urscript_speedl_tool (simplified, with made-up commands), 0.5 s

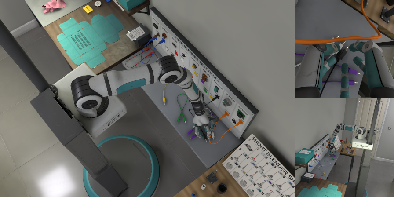R 222 1643 597, 23 82 -52, -97 17 -16, 44, tips 0 -30 147, 29 -9 147, 18 24 147, -17 24 147, -29 -9 147. Base. Camera 1692, -6 89 45, 100 7 0

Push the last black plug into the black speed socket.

speedl(in_tool([-0.006, 0.006, 0.045, 0.03, 0.00, -0.04]), a=5)
rq_move(183)
set_thumb([0.000, 0.000, 0.000])
set_index([0.000, 0.000, 0.000])
set_middle([0.000, 0.000, 0.000])
set_ring([0.000, 0.000, 0.000])
set_little([0.000, 0.000, 0.000])
set_base([0.000, 0.000, 0.000])
